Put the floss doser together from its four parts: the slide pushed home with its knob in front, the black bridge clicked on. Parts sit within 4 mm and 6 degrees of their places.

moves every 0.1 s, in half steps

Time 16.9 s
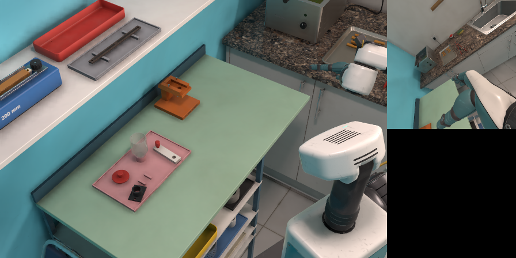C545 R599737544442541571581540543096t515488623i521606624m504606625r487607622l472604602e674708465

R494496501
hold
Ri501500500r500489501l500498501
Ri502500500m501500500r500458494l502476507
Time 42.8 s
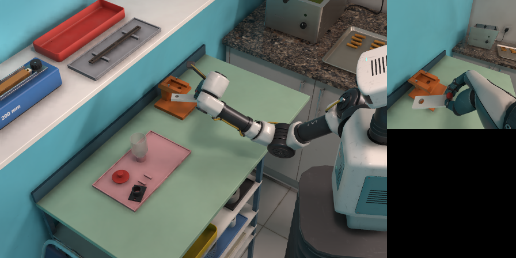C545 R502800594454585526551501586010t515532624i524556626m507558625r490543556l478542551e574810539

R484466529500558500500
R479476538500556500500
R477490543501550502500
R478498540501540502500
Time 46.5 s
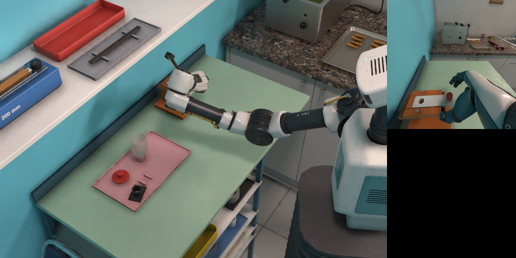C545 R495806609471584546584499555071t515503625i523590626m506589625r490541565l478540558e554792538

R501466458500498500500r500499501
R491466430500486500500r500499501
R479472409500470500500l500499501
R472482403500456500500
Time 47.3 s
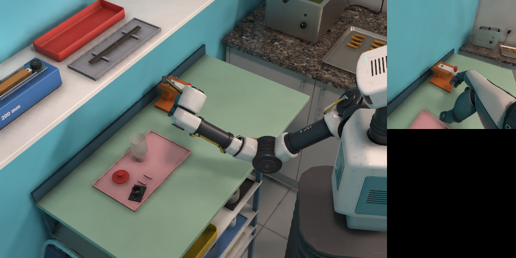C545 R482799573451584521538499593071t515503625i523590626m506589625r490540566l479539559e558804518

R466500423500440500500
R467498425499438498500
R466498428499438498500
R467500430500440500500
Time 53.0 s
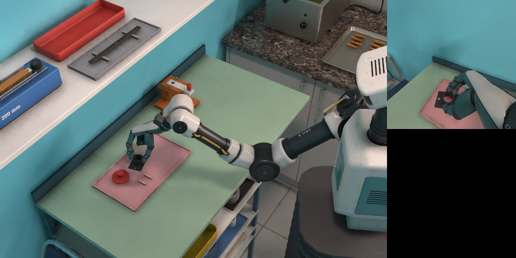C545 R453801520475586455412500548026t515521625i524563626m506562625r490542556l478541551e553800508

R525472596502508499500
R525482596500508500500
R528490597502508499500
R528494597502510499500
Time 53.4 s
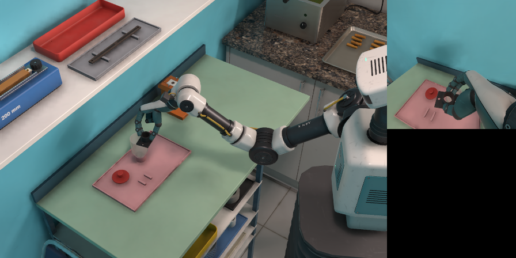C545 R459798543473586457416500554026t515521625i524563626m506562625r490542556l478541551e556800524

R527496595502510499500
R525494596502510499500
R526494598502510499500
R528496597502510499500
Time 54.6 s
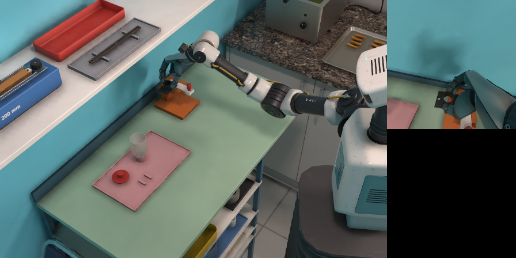C545 R475798609467588466429501570026t515521625i524563626m506562625r490542556l478541551e571786564

R521502576
R518504560501504502500
R513506540
R510508522
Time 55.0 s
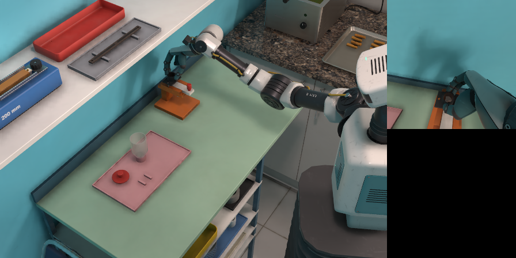C545 R478800621466588466430500571026t515521625i524563626m506562625r490542556l478541551e571780568

R506504508502500499500
hold
hold
R503496497t503523494r500501500
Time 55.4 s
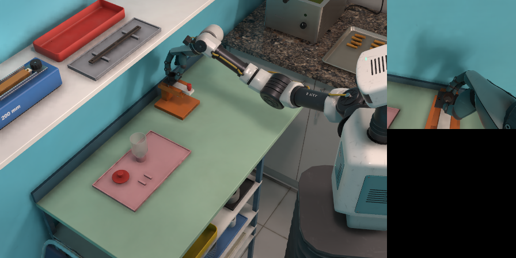C545 R478801622466588467430500571026t515521625i524563626m506562625r490542556l478541551e570780568

hold
R503498497
R503500497500502500500
R503502497
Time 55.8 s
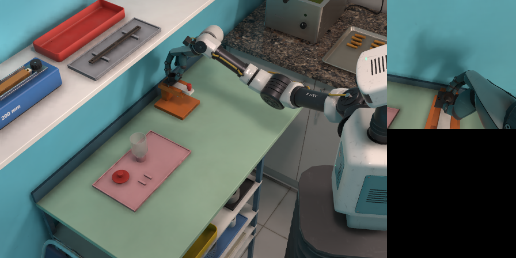C545 R478802622466588467430500572026t515521625i524563626m506562625r490543556l478541551e570780568

R503504497
R503506497
R503506497
R503508497
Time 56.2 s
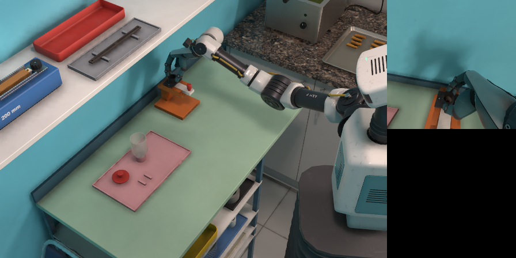C545 R478804622466588467430500572026t515521625i524563626m506562625r490543556l478541551e571781568

R500508496
R503504497
hold
hold
hold
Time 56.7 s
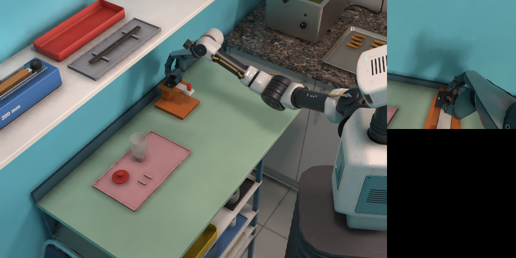C545 R478805622466588467431500572026t515521625i524563626m506562625r490543556l478541551e571781568

R502502495t504535488i497481493m499484492
R502504495t505545480i496476489m499479488
R502508495i495475489m499478488
R503512497t506546479i494474489m501477488
R503520497
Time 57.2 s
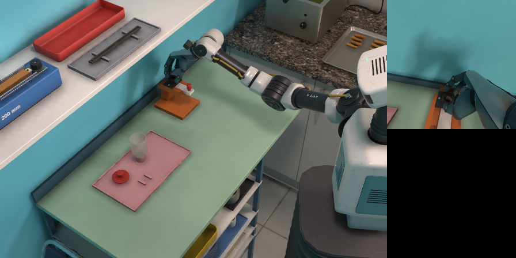C545 R478805622465588467431499572023t515523624i531560625m503562625r490543556l478541551e571781568

R501526497i489476489m501476487
R501532497
R500538496t504545479i495475489m501477488
R499538494
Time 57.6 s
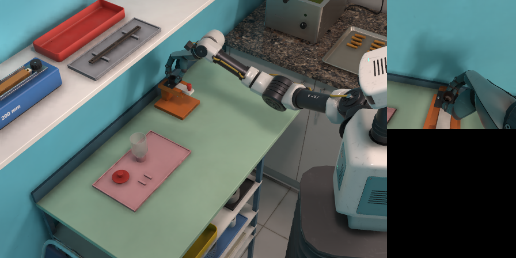C545 R479805622464588468430498572025t517522624i523563626m506562625r490543556l478541551e571781568

R499540494
hold
R499538494
R499528494
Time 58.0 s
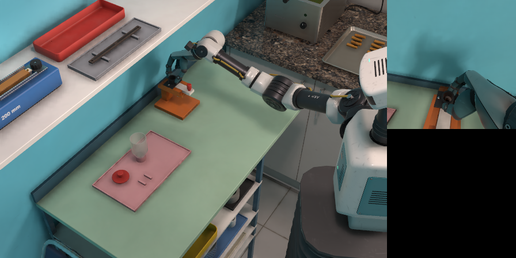C545 R479806622464588468430497572025t517522624i519563626m506561624r490543556l478541551e571781568

R499516494
R499506494
R501496493
R501490493
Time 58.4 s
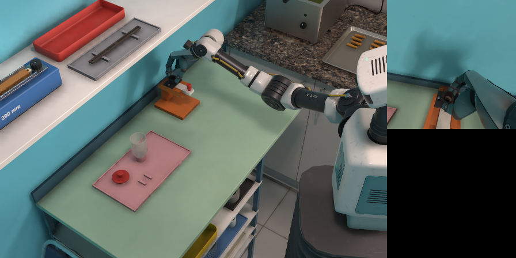C545 R479805622466588467430500572025t516522624i519564626m505562625r490543556l478541551e571781568

R501486493
R501484493
hold
R502486495
hold
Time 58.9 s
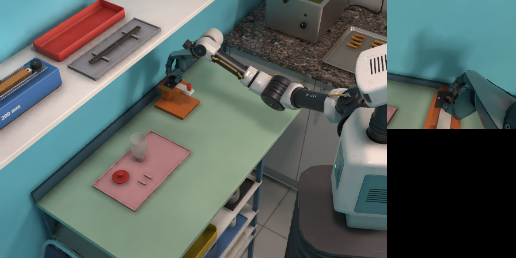C545 R478805622466588467431500572025t515522624i519564626m505562625r490543556l478541551e571782568

Rt504536488i501478492m500483492
R502490495t501513497i501493498m500494497
R502496495t500499500i499501500m500501500
Rt500497500i499503500m500503500
R502492495t500495499i499504499m500505500
R504474485t500487499i501516499m501519500r500498503l500500503
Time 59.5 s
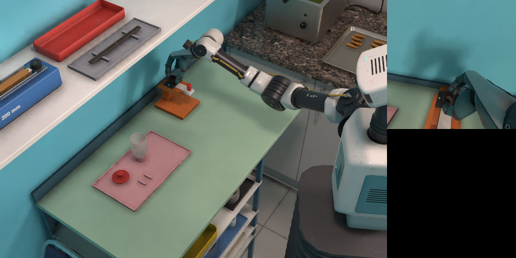C545 R478805622466588467431500572032t515519624i519567626m504565625r490543556l478541551e571781567

R507456471t500479500i502527499m502531499r500499503l500499503
R503458442500508500500t500476500i503530499m502538497r500498507l501498506
R494472413498518501500i503519500m501522499r500500504
R484486395497526503500m500507500r500500504l500500503
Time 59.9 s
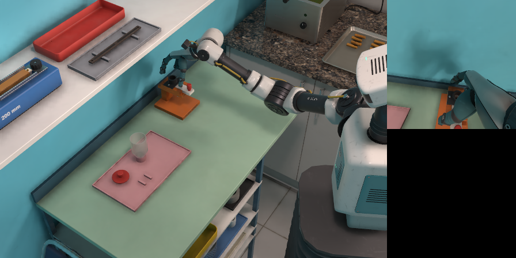C545 R478797610464588469436500576094t515493624i522600625m506604624r490541562l479539557e574788566

R479492393497532503500i502502500r500500502l500500502
R479496398497534503500i501500500m500498501r500500502
R481498403497534503500
R483500407497534503500t500501500r500499501l501500501
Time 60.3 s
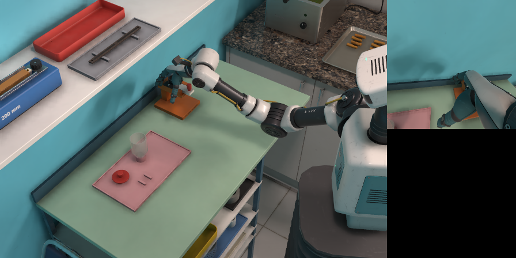C545 R473797589454586478456500590096t515491624i524602625m506602625r490541565l478539559e568799550

R484498409498536505500r500499501
R482498410498536505500
R479500404500536504500
R478502400499534503500
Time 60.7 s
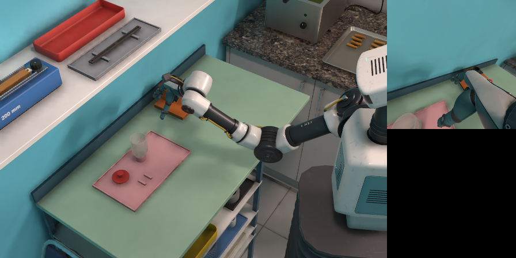C545 R469797573447584489479500598095t515492624i524602625m506602625r490540566l479539559e560804526

R475502399500532504500
R475504410502526504500
R476508421501520502500
R477512444499512503500
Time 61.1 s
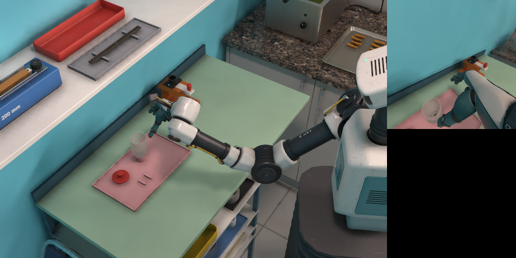C545 R462798551444583502503500600095t515492624i524602625m506602625r490540566l479539560e554801505

R482516464498506501500
R490510483500502500500
hold
hold
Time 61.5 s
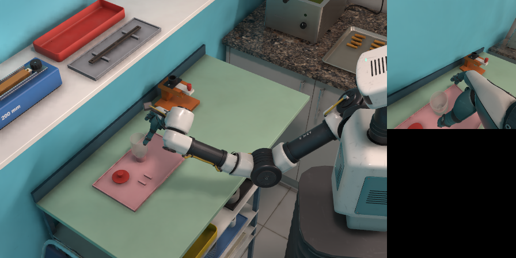C545 R459801547443582504506500600095t515492624i524602625m506602625r490540566l479539560e554800502

R503498497
hold
hold
R492512497t500507501i500495500m500495500
R481526497
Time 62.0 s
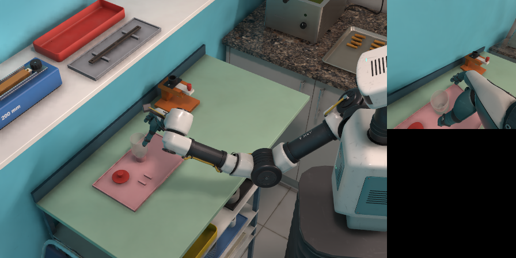C545 R459802546443582503506500600092t515494624i523600626m506601625r490540566l479539560e554800502

R478532499t500506500i500496500m500495500
R478532499t500504500i500496500m500495500
R479528498t500504500i500496500m500495500
R481522497t500505500i500496500m500495500
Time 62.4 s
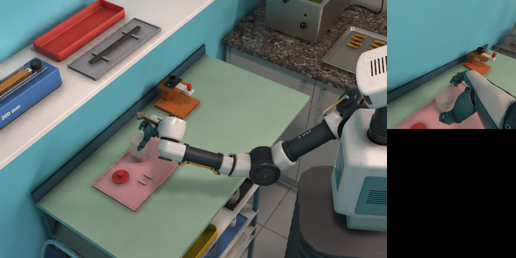C545 R453811547443582503506500600076t515502625i523593626m506593625r490540566l479539560e553799503

R488518497i500496500m500495500
R492512497t500504500i500496500m500495500
R497506499t500504500i500496500m500495500
Rt500504500i500496500m500495500
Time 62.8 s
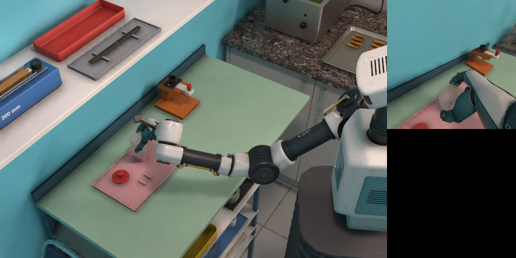C545 R451814547443582503506500600065t515507625i523588626m506587625r490540566l479539560e552798503

Rt500504500i500496500m500495500
Rt500504500i500496500m500495500
Rt500504500i500496500m500495500
R501496497t500504500i500496500m500495500
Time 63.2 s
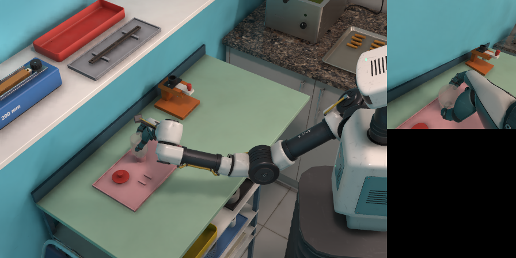C545 R451814547443582503506500600057t515511625i523584626m506581625r490540566l479539560e552798503

Rt500499500i500496500m500495500
Ri500495500m501500500
Ri500495500
Ri500495500m500501500
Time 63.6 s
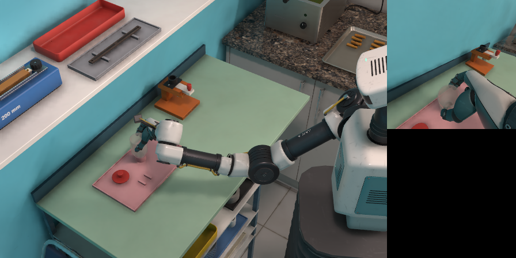C545 R451814547443582503506500600055t515509625i523578626m507580626r490540566l479539560e552798503

Rt500506500i500498500m500497500
Rt501515499i500495499m499492498r500500498l500500498
Rt501524497i499491498m500489497r500500497
R503494497t502524496i499489498m500489497r500500497l500500497
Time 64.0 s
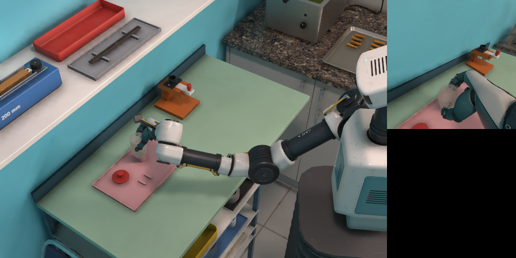C545 R451814547443582503506500600051t515511624i524578625m506578625r490540563l479539558e552798503

R503484497t502525496i499487498m500488497r500500497
R501472497r500500497l501500498
R501458497r500500497l501501498
R501450497r500500497l501501498
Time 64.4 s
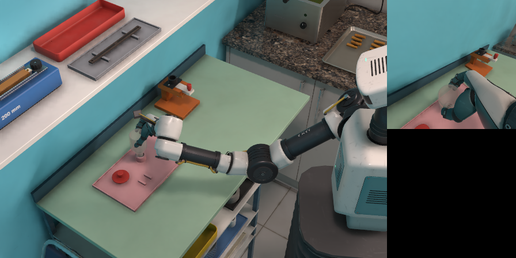C545 R451808547443582503506500600051t515512624i524578625m506578625r490540560l479540555e551797503

R503456497l500500498
R504466498r500501497l500500498
R502482499
R502492499
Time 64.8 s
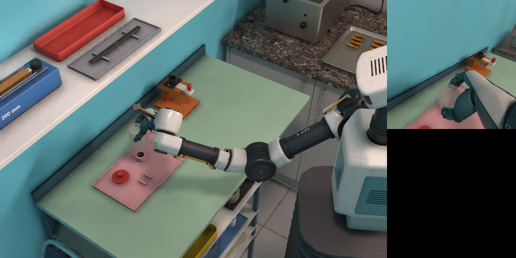C545 R451802547443582503506500600051t515512624i524578625m506578625r491541557l479540552e549795503

Rr499501499l500501499
hold
R504492498
R507468510r500502499l500501499
R512442527
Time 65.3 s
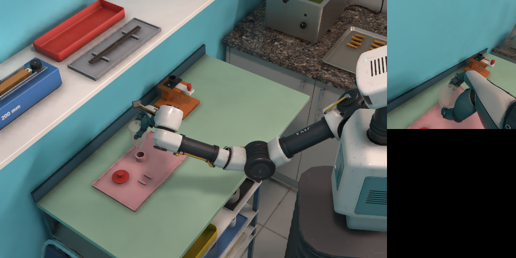C545 R451800548443582503506500600051t515512624i524578625m506578625r490542556l478542552e549794504

R522436554
R531444576
R537454589499500498500
R539462592
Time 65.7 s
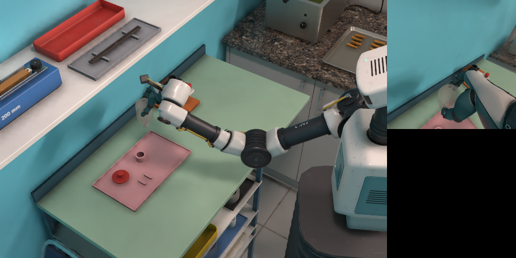C545 R457789563444583503506500600051t515512624i524578625m506578625r490543556l478542551e548792515

R537470593
R537474593499500498500
R537476593
R540476594
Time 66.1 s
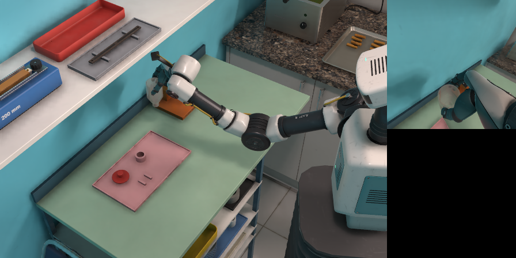C545 R466783587444583502505501600051t515512624i524578625m506578625r490543556l478542551e550791531

R540478594
R540478594
R538478590
R535482585499500498500
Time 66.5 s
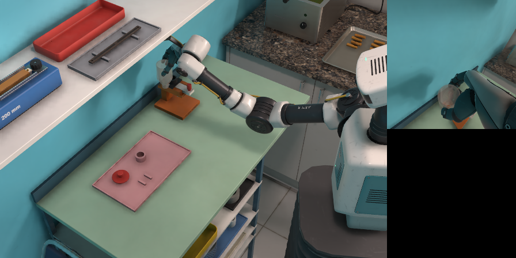C545 R474780608445583502505501600051t515512624i524578625m506578625r490543556l478542551e556787547

R531486574
R527492560
R520498541
R513504525
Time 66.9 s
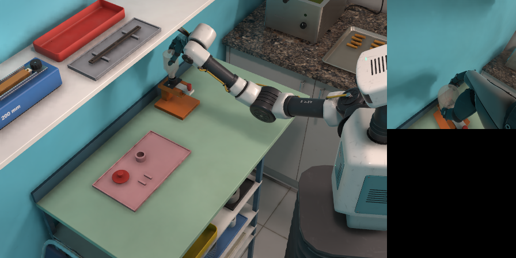C545 R479779620445584501505502600051t515512624i524578625m506578625r490543556l478542551e560784556

R507502510
hold
hold
R503500497
R503506497
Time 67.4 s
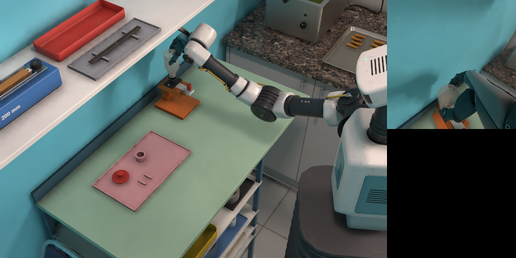C545 R479780621445584502505501600051t515512624i524578625m506578625r490543556l478542551e561784557

R503508497
R501508497
R501510497
R503514497
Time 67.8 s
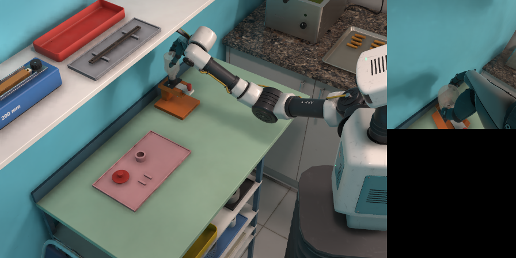C545 R479783621445584502505501600051t515512624i524578625m506578625r490543556l478542551e562785557

R503516497
R503514497
R503510497
R501504497
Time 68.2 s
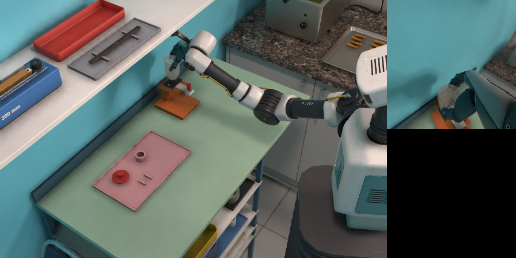C545 R479787621445584502505501600051t515512624i524578625m506578625r490543556l478542551e564788557

R501500497
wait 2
Rt501512499i499493499m500494499
Rt499500500i499500500m500499500
Rt500498500i500502500m500502500
Rt500496500i500504500m500504500
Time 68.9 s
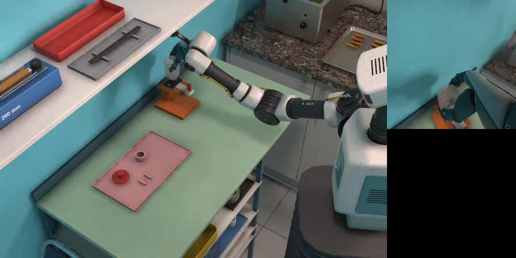C545 R479788621445584502505501600055t515509624i524579625m507579625r490543556l478542551e564788557

Rt500491500i500512500m500512500r500499502l500499501
Rt500490500i500512500m500512500r500496504l501498505
Rt500495500i500508500m500508500r500499505l500499503
Rt499500500i500502500r500499503l501499505
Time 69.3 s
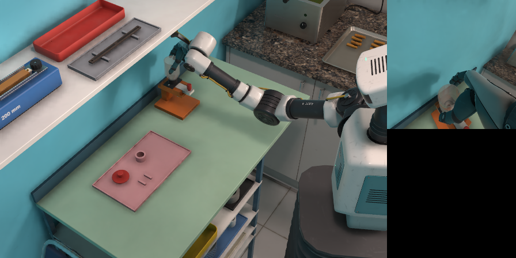C545 R479788621445584502505501600076t515501625i524591625m507591625r490541560l478540555e564788557

R507488497t500502500r500501504l501499504
R515474495
R519458489r500500503l500500502
R517446479r500500502
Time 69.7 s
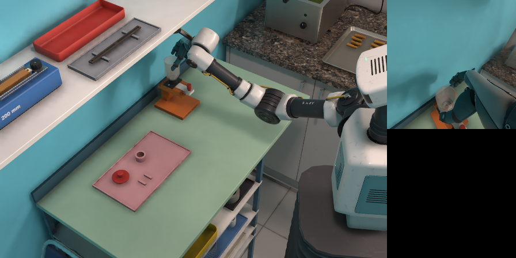C545 R482782620445584502506501600074t515502625i524591625m507591625r490541564l479540559e565787558

R509446472l500500501
R499454468r500499501
R495468474r500499501
hold
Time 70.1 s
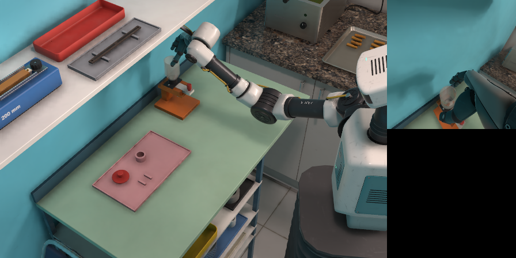C545 R482774614445584502505501600074t515502625i524591625m507591625r490540565l479539559e561785556

hold
hold
hold
hold
Rt500499500i499502500m499494499
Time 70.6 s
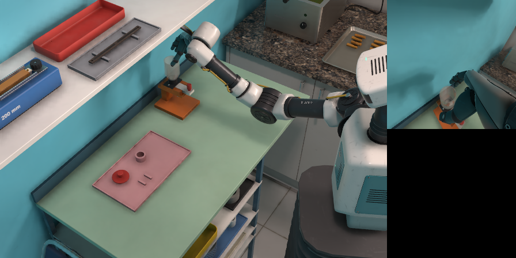C545 R482774615445584502505501600074t515502625i524591625m507591625r490540566l479539559e561785556

Rt500494500i496507500m498474490
Rt500489499i494511499m499460473
Rt500488498i493511498m500463458
Ri496507499m499480462
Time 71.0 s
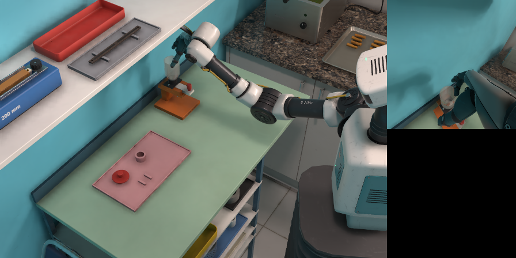C545 R482774615445584502505501600069t515492624i520602625m505551597r490540566l479539559e561785556

Rm500493482
Rt500498500i498500500m501498493
Rm501499496
Rm501500496
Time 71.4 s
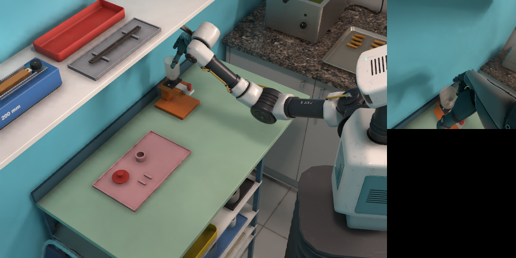C545 R482774615445584502505501600072t515487623i515605624m506543576r490540566l479539559e561785556

R501496493t500511502i500495502
R492498473501498502500t500512502i500488502
R480504450501494502500t500514501i500489501
R469508426502490499500t500510500i500489500
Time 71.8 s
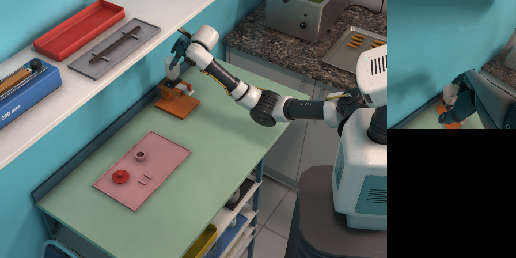C545 R479775610445583501503501600054t515500625i515594626m506544574r490540566l479539559e560787553

R462510410502488499500t500509499i500490499
R460512400501486502500t500502500i500497500
R459512398499482503500t500511500i500489500m500500498r500500498l500500499
R458514400500480500500t500504500i500495500m499500500r500500501l500499500
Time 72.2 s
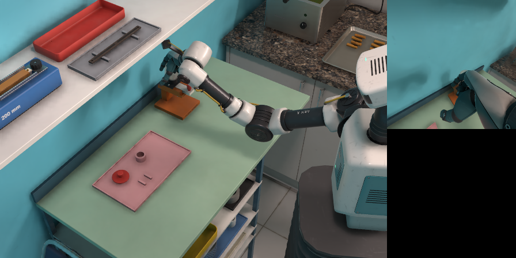C545 R470779589444583495493501600041t515508625i515585626m506544574r490540565l479539559e554791539

R459514402500480500500t501512499i501487499m500500498r500500499l500500498
R459514402500478500500t500497500i500503500m500500501r500500501l500500501
R458512400501478502500
R458512400501478502500
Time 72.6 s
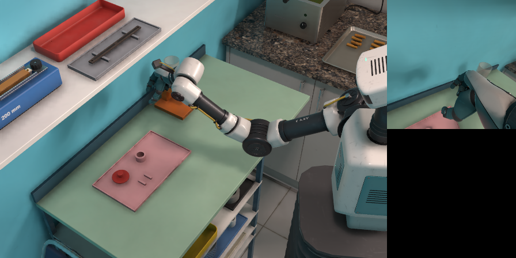C545 R462782570446583488479500598032t515514625i515579625m506544573r490540565l478539559e550793525

R458514400498478501500
R459514402498478501500i500501500
R460516404501478502500
R462532410501480502500
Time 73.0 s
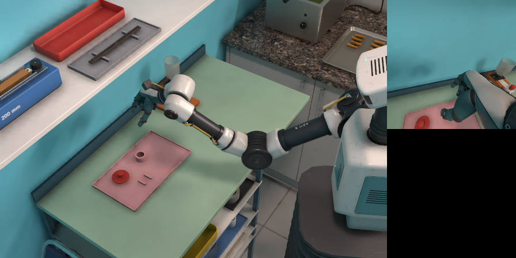C545 R452786549448583479463500593039t515510625i515583626m506544574r490540566l478539560e548793512

R465552421501480502500
R471574440498482501500
R479588457498484501500
R486588473501486502500
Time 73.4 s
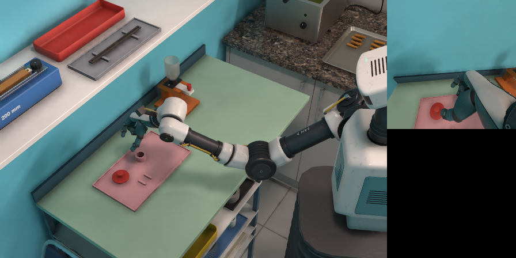C545 R444802532452583471449500586039t515510625i515584626m506544574r490540566l478539560e550797505

R490576483501490502500
R495560489501494502500
R498544495
R501522497500498500500
